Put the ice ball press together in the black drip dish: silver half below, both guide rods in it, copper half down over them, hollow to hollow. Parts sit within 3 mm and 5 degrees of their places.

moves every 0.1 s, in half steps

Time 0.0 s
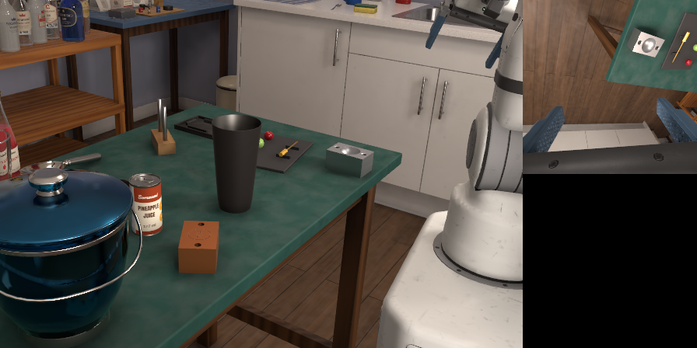C524 R599565537483590539404476514110e588470432

hold
B504500500
B515500500
B526500500
B533500500
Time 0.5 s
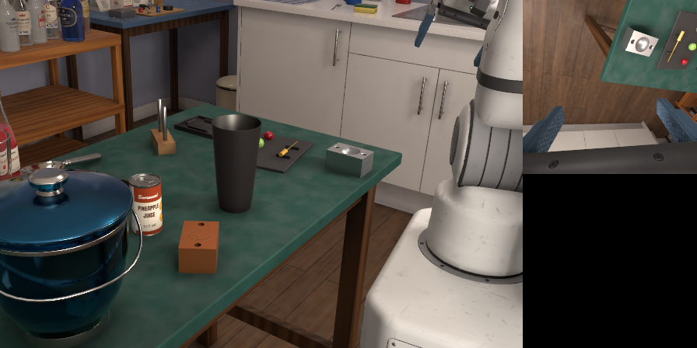C524 R592565540483590539404476514110e583470435

B532500500
B524500500
hold
hold
hold
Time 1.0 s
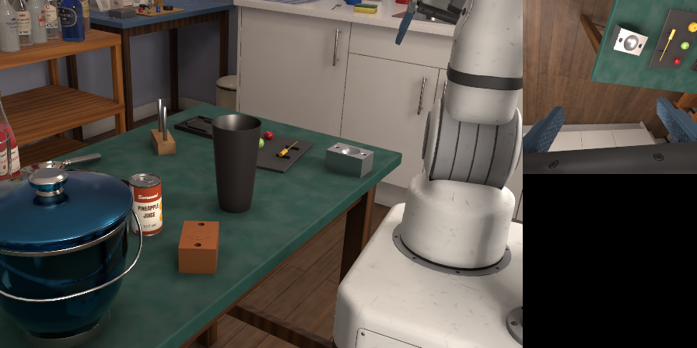C524 R586565544483590539404476514110e575470439

hold
hold
hold
hold
hold
hold
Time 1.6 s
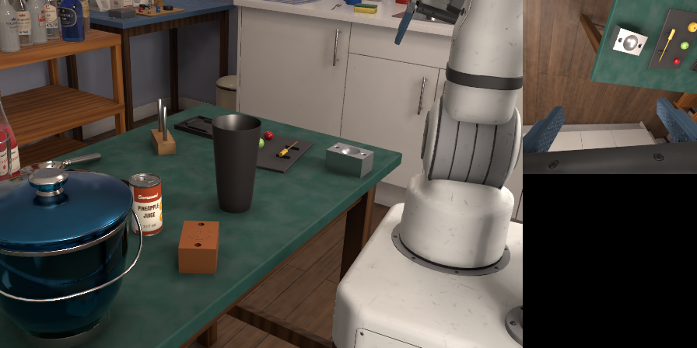C524 R585565544483590539404476514110e574470439

hold
R500500500501496498500
R499502502501492498500
R497504500501490496500
R496506502501488496500
R496506502502484494500
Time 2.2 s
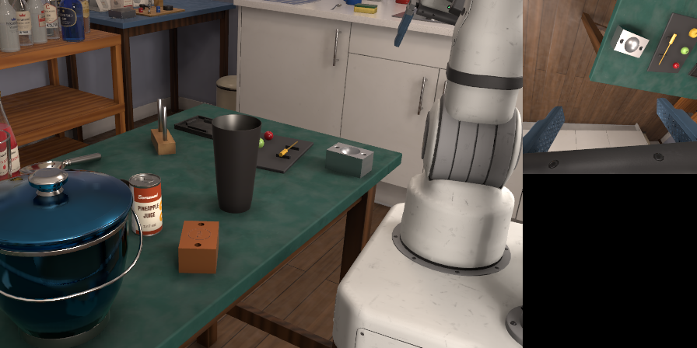C524 R585566544482590539403478508110e575470440

R496506502502480494500
R495508503504476493500
R493510502505472491500
R493512502505470491500
R493512502507468492500
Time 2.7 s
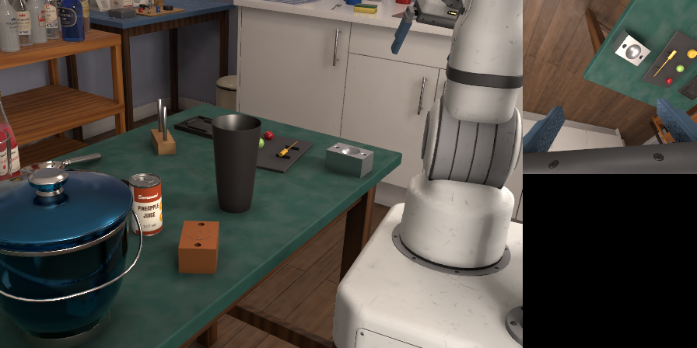C524 R584568545480590538402484488110e575470442

R492512503508464491500
R492512503508462488500
R489514504509460487500
R489516504509456487500
R490516505512454486500
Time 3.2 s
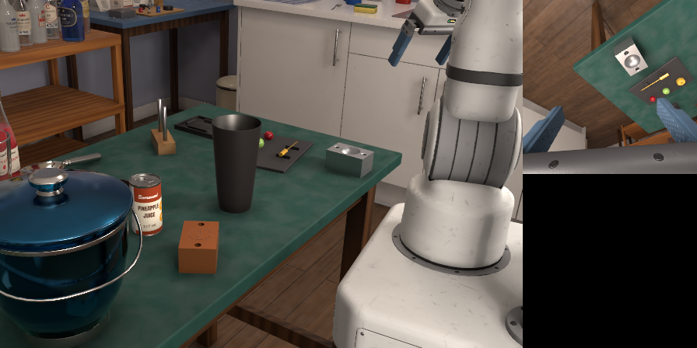C524 R581572545476590537412496452110e576471445

R490516505512452486500
R490518502513452485500
R489518504514450483500
R489518504516448485500
R489518504516444485500
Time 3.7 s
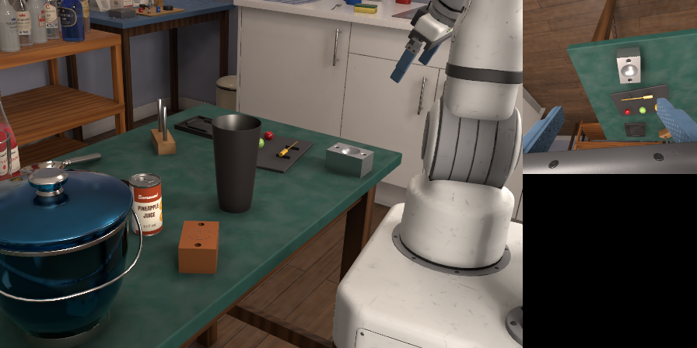C524 R578576546472589536442514420110e577471450

R489520504517444483500
R489520504517444483500
R489520504518442482500
R489520504520442483500
R489520504520442483500
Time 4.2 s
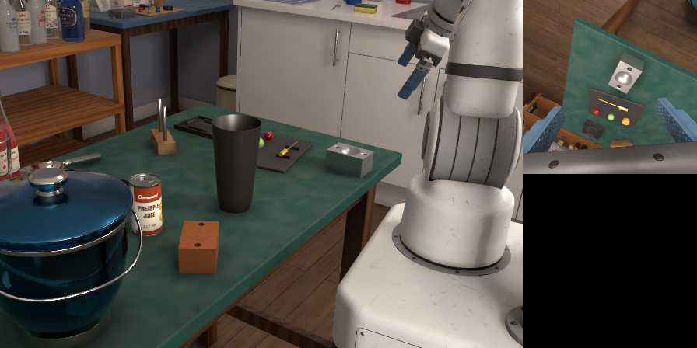C524 R576582547467588534491533406110e578472455

R489520504523442483500
R489522504523440483500
R490522502524440481500
R490520502524442481500
R490520502524442481500
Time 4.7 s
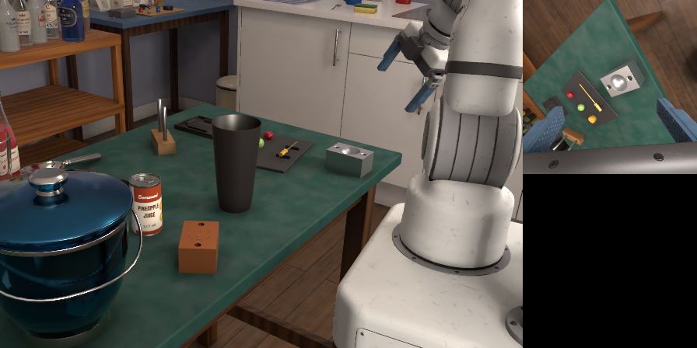C524 R573587548462586534543548424110e579473460

R490520502524442481500
R490522502524444481500
R490522502524444484500
R490520502524444484500
R493520502526446482500
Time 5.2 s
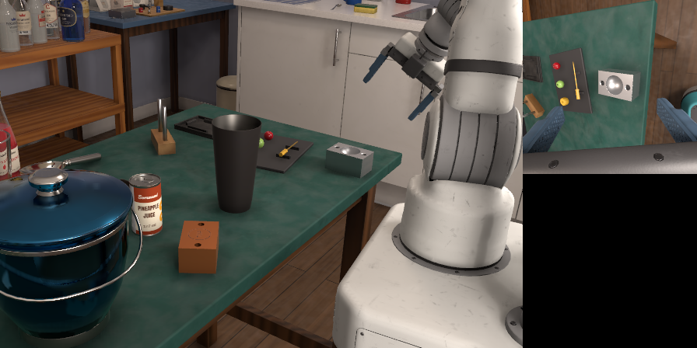C524 R570593549459585532579551467110e580475466

R492520501526448482500
R492518501524450484500
R493518502524452484500
R494518500524454484500
R493518499521456484500
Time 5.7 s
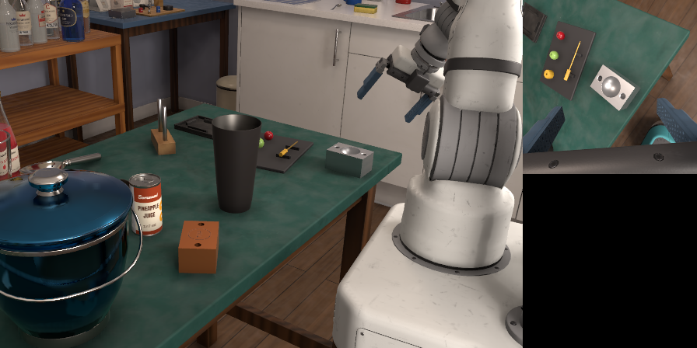C524 R568597549456584532590541515110e581476470

R494516500521458484500
R494516500520458486500
R496516499520460489500
R496514499520464489500
R497514500519468487500
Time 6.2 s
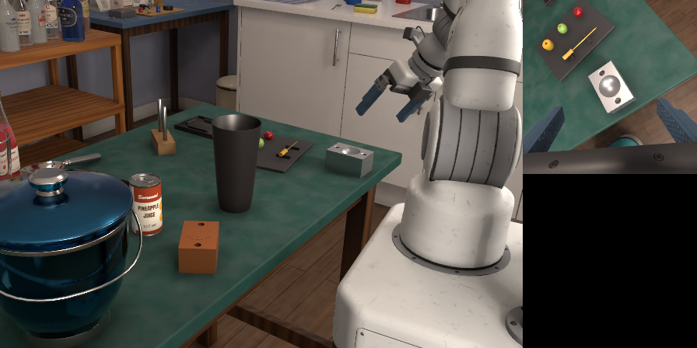C524 R567601549455583532583526550110e582478474

R497512500516470487500
R497512500515470489500
R497510500513474490500
R496508499512476492500
R496508499511480493500
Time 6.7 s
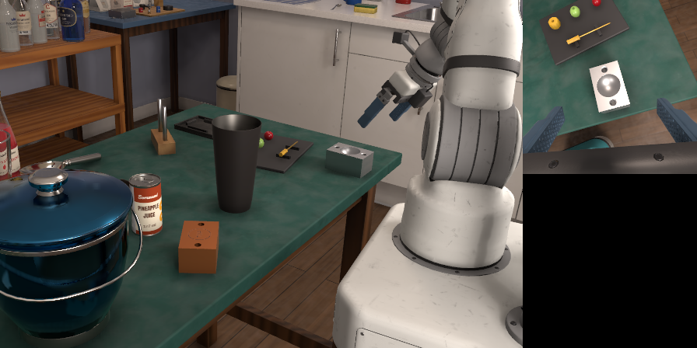C524 R566605549454583531567509573110e582479477

R498508499510482495500
R500506500510486495500
R500504500507488495500
R498504499505490497500
hold
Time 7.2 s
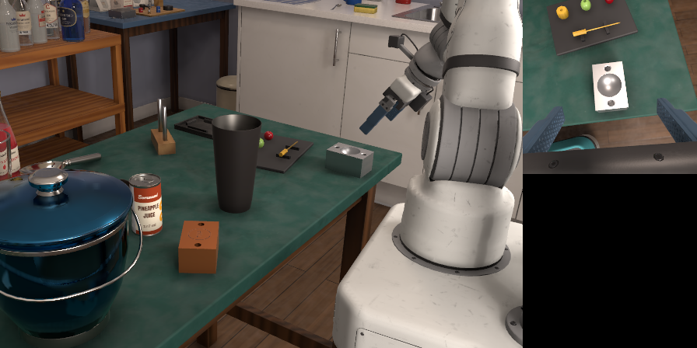C524 R566606549454583531558501581110e582480478

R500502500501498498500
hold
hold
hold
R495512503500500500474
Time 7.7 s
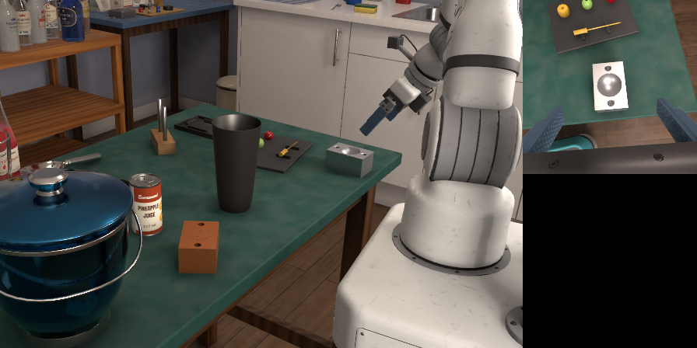C524 R566606549454583531557500582110e582480478

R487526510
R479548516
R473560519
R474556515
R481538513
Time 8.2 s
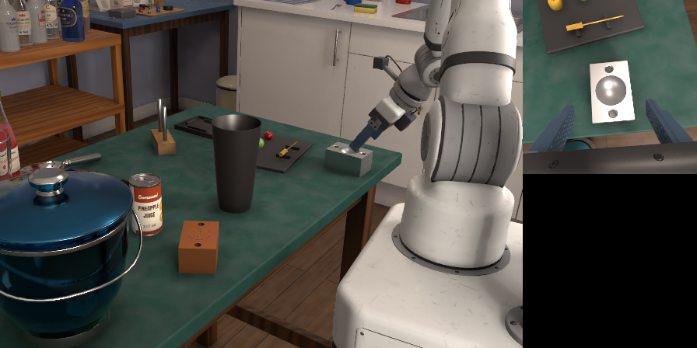C524 R561618552454583531556500583084e581486490

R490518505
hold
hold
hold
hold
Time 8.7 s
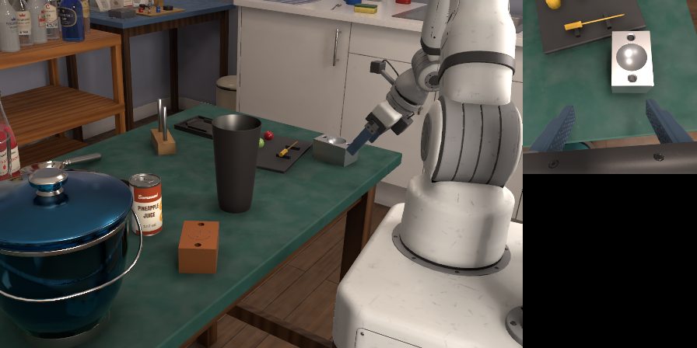C524 R559620553454583531557500582084e581487492

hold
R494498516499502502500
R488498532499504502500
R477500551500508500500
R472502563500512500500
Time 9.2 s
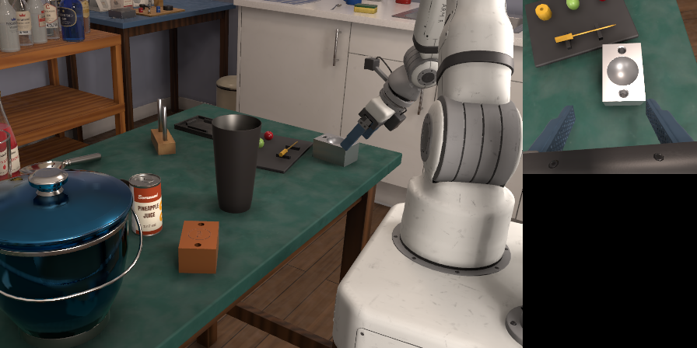C524 R557620558455583532559501581084e579489494

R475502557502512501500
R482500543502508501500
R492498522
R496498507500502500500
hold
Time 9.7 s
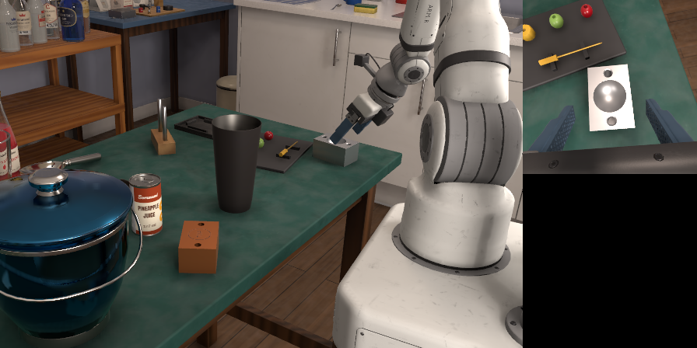C524 R553621567456583535564501577084e576491498

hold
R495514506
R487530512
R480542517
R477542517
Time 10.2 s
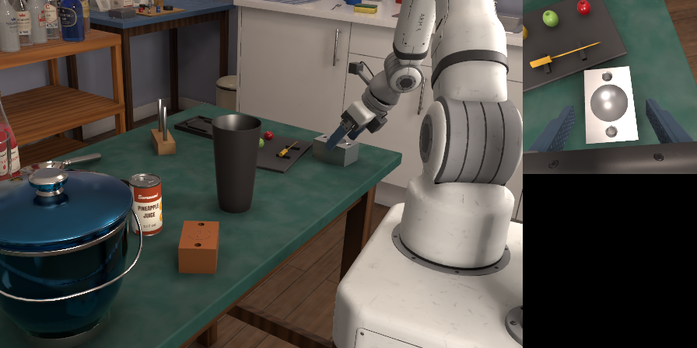C524 R550627570456583535564501577084e575495502

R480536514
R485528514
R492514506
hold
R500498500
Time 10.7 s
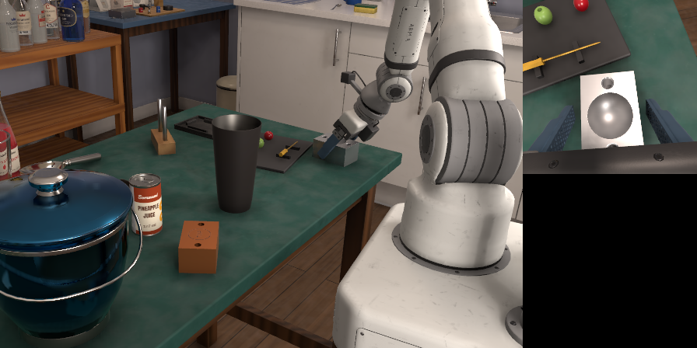C524 R547632572456583535564501577084e573500507

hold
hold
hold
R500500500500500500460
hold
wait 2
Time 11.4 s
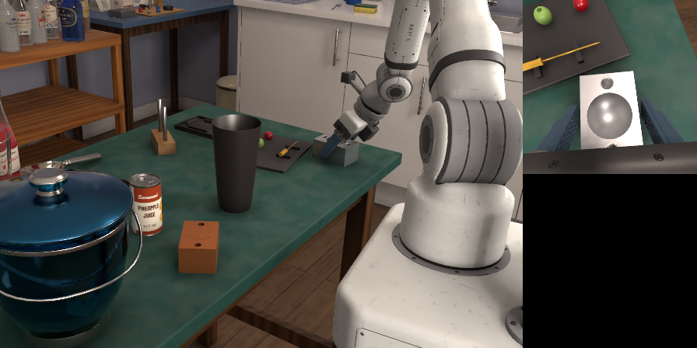C524 R547632572456583535564501577068e573500507

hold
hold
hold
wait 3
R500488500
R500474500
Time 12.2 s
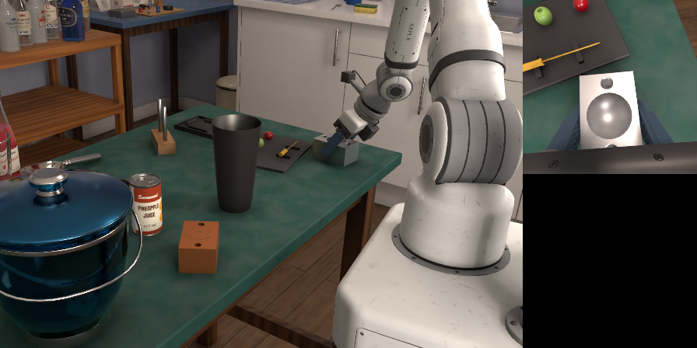C524 R547631572457583535564501577058e573499507

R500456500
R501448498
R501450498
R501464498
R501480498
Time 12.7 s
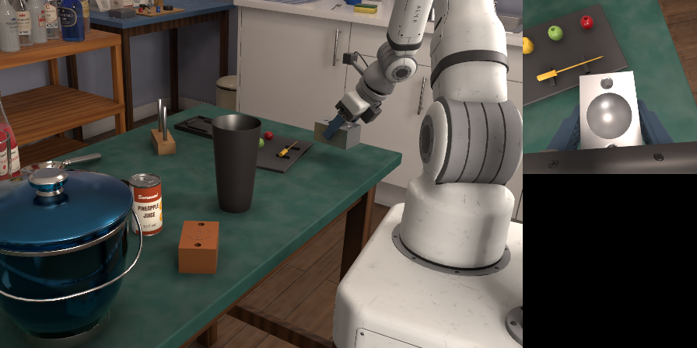C524 R547621572457583535564501577058e573493500

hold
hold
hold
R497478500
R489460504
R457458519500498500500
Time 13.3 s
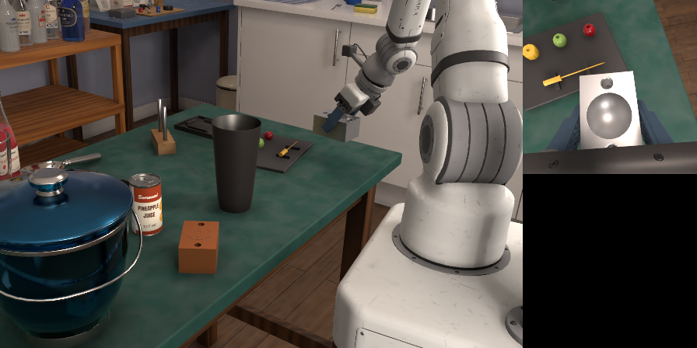C524 R546616573457583535564501577058e573491497

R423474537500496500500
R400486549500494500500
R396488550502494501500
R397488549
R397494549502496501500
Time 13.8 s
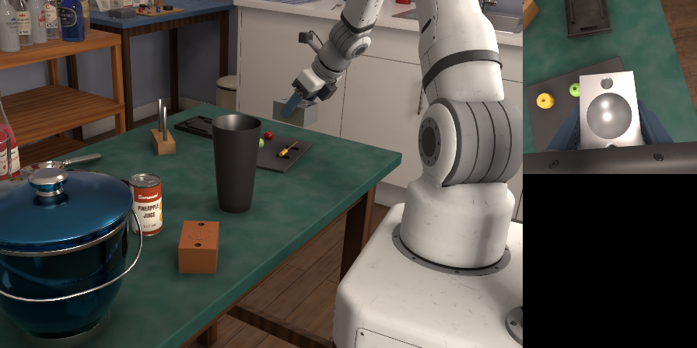C524 R521613585455583533561501579058e562495501

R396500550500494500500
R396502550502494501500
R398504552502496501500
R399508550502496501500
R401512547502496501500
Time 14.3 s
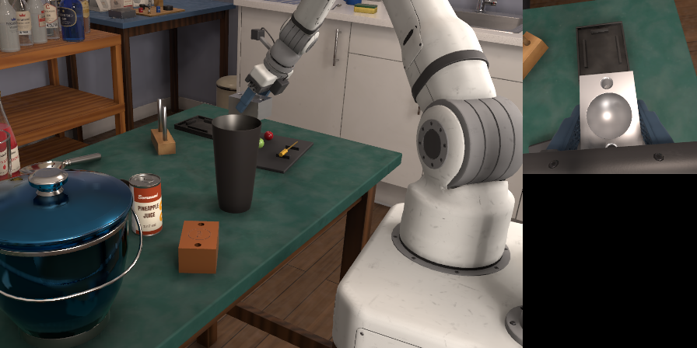C524 R494616598454583531557500582058e548506509

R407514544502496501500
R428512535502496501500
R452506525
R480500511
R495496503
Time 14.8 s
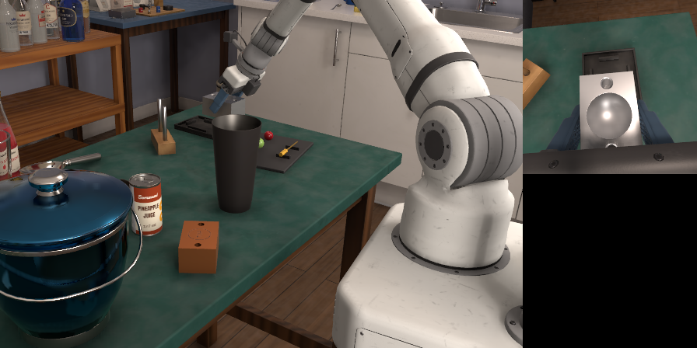C524 R481619604453583531555500583058e540517514

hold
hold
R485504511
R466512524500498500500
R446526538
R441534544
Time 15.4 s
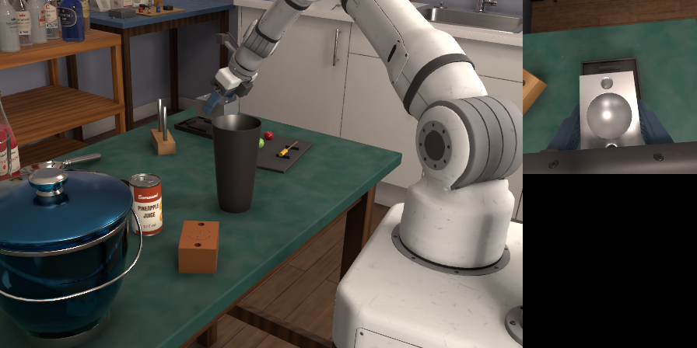C524 R474622608453583530554500584058e536525517

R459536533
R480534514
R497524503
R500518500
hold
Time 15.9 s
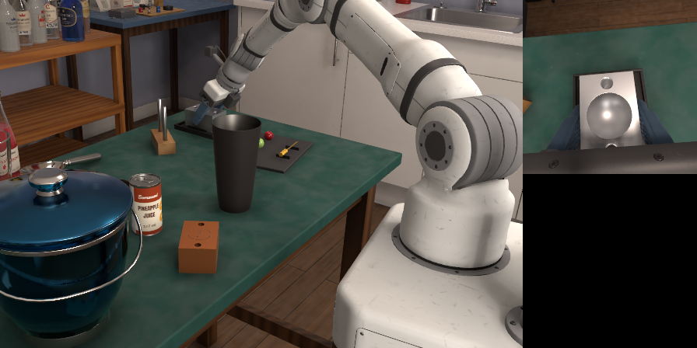C524 R469630613453583530555500584058e532536521

R501500498
hold
hold
R501502498500500500526
hold
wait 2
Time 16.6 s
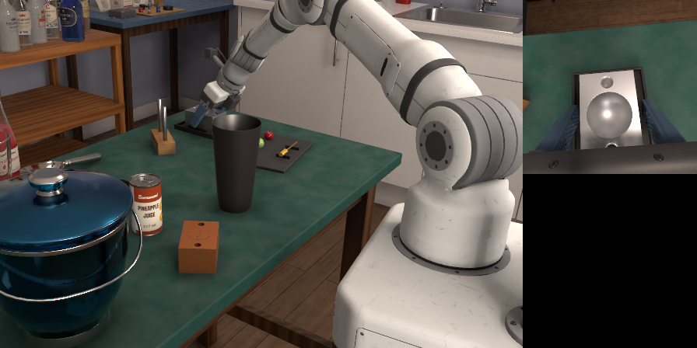C524 R469631613453583530554500584079e532537521

hold
hold
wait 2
R510484495
R520464486
R534436476
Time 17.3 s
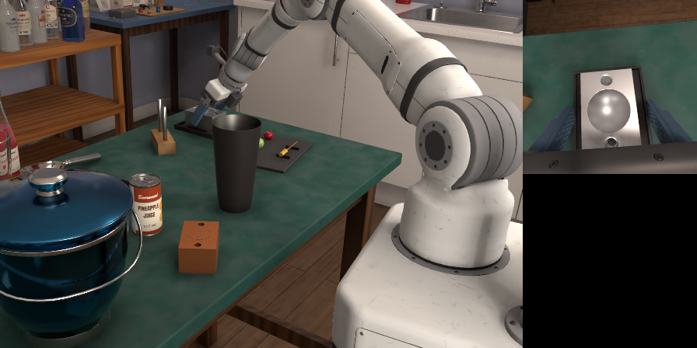C524 R471628612453583530555500584084e534533520

R540422466500502500460
R529418451500510500460
R508428433500518500460
R481446418499526502460
R465462412499532502465
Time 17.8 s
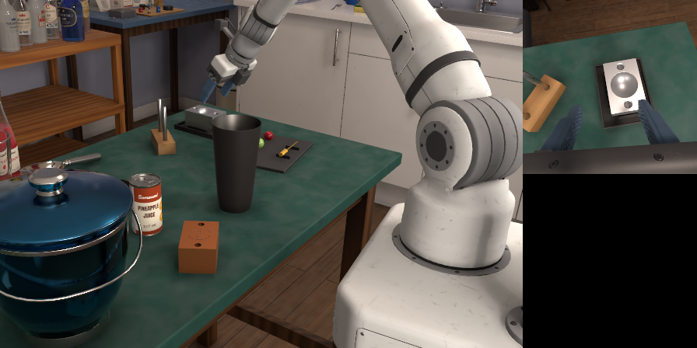C524 R475611600455582535562500579066e537510507

R463476418500532500500
R467484427500528500500
R471488436500526500500
R474492441500524500500
R473492443502524501500
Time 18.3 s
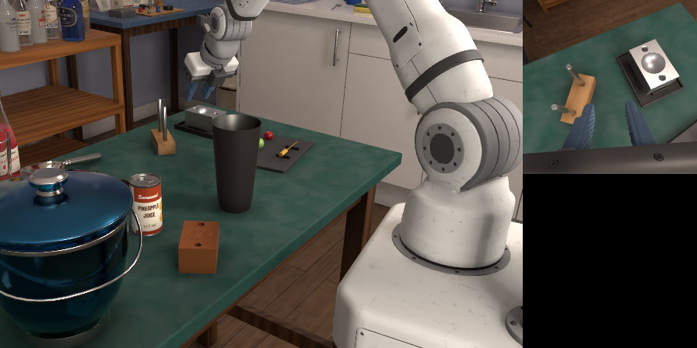C524 R466606580466582546581500559036e531500493

R473496445500524503500
R473498443500524503500
R472502437500526500500
R469500431502528501500
R473502440502524501500
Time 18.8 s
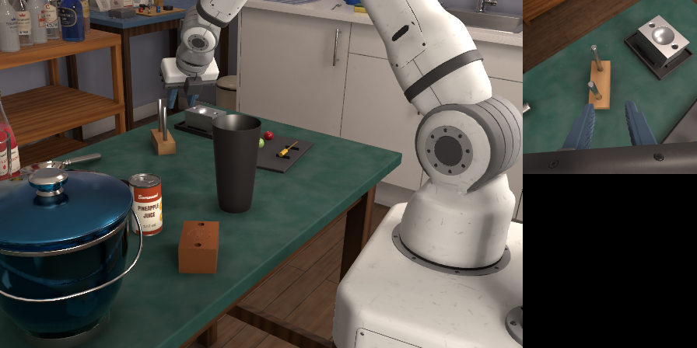C524 R459605564476581554592500540036e525496483

R479504453502520501500
R490504475500512500500
hold
R500500500
hold
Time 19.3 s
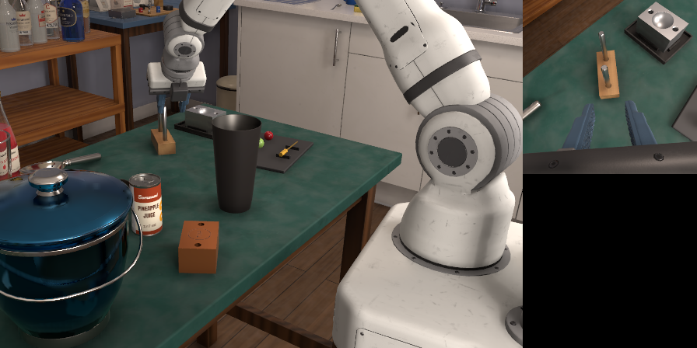C524 R456606558481581556595500531036e522496479

hold
R495504512
R489508528
R480520548
R474528564
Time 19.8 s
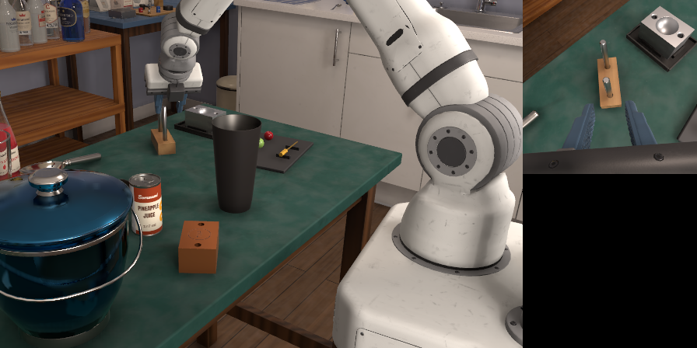C524 R453609565481581556595500531036e520500483

R476540561
R482544548500500500500
R488538532
R492530522
R495516512
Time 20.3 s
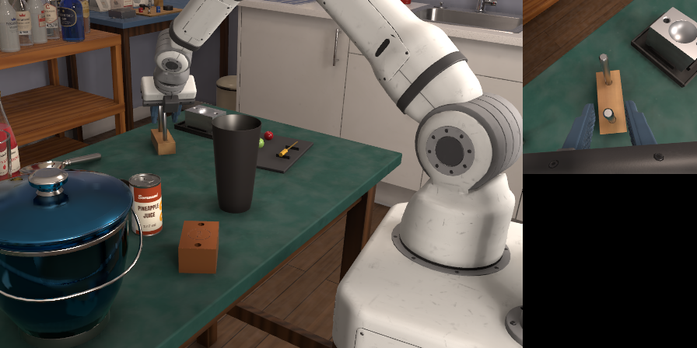C524 R450618574482581556595500531036e515511491

R499506504
hold
hold
R500500500500500500464
hold
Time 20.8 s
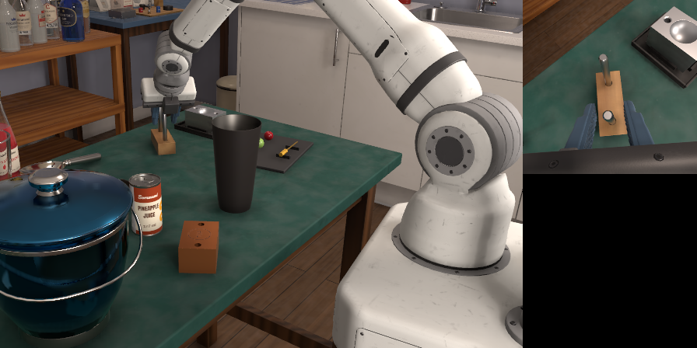C524 R450619575481581556595500531028e514512492

hold
hold
hold
hold
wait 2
R500484500
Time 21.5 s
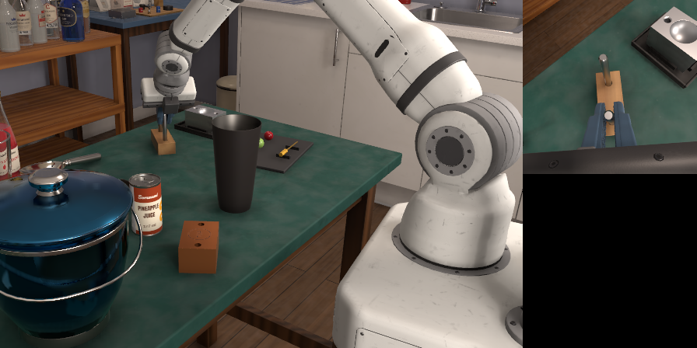C524 R450619575481581556595500531009e514512492

R500468500
R501448498
R501440498
R501446498
R500462500
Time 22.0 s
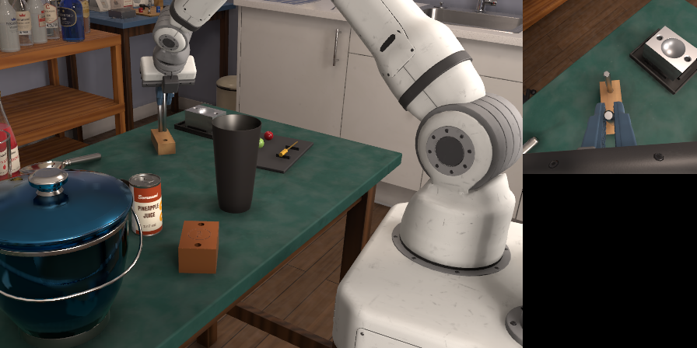C524 R450607575481581556595500531009e517506489

R500482500
hold
hold
R513498516
R527496536
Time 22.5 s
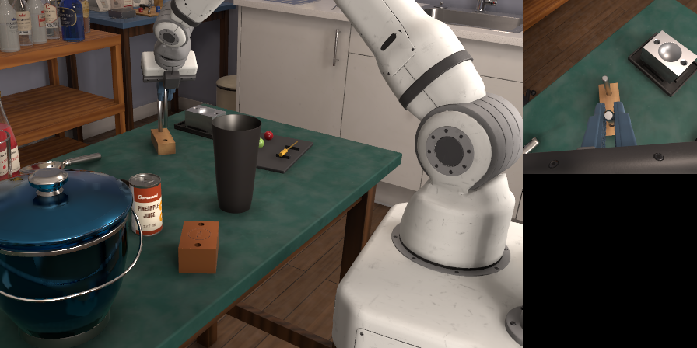C524 R451605577481581556595500531009e518505489

R546494563
R557494581
R565496590
R565496587
R552496568
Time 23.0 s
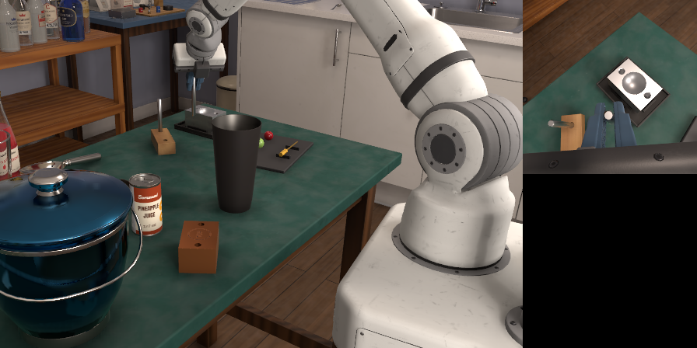C524 R464604595481581555595500531009e525508498

R533496547
R516496524
hold
hold
hold
R495500515
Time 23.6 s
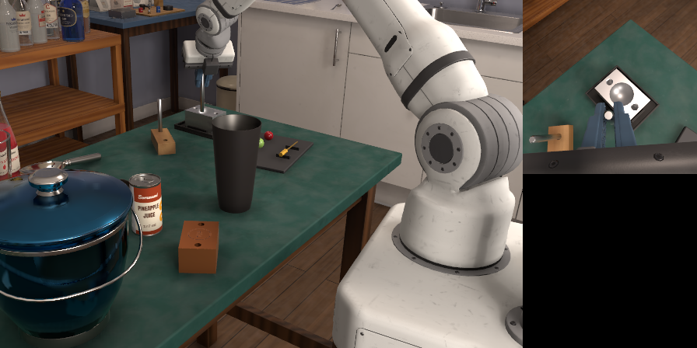C524 R469604601481581556595500531009e527510502

R490502533
R485504551
R482504558
R480502560
R480504557
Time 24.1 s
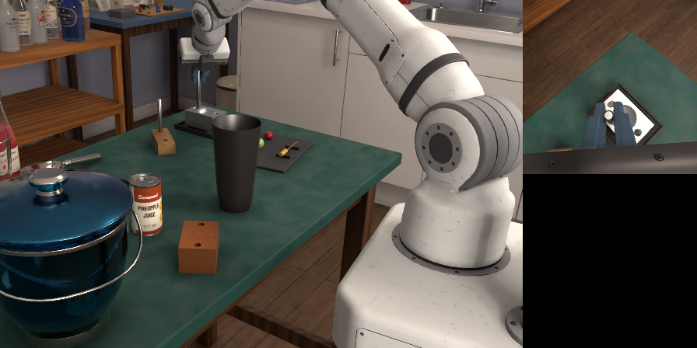C524 R465605612482581555595500531009e525521509

R485512542
R492518525
R498518509
R500516503
R500518500
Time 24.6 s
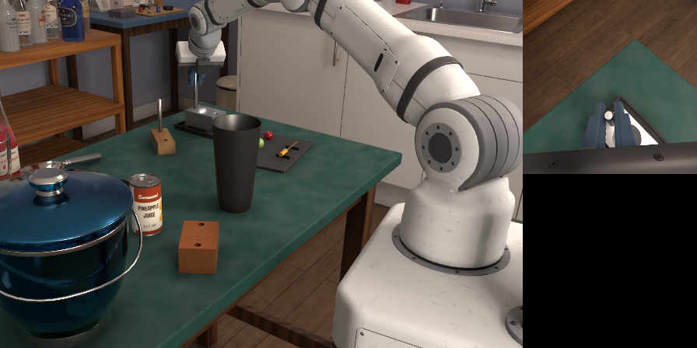C524 R463608619481581556595500531009e523530513

R499524502
R500522500
R500520500
R500514500
hold
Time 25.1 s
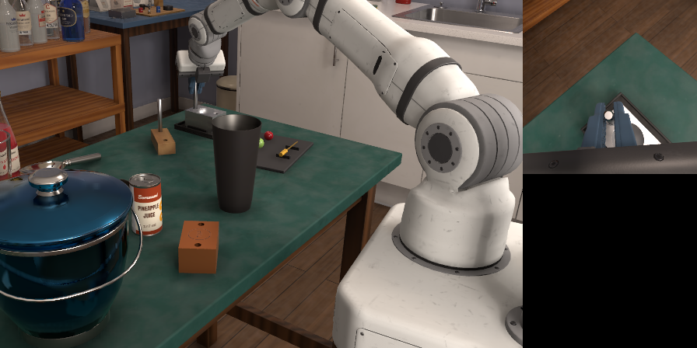C524 R463614619481581556595500531009e522532514

hold
R499502502500500500527
hold
hold
hold
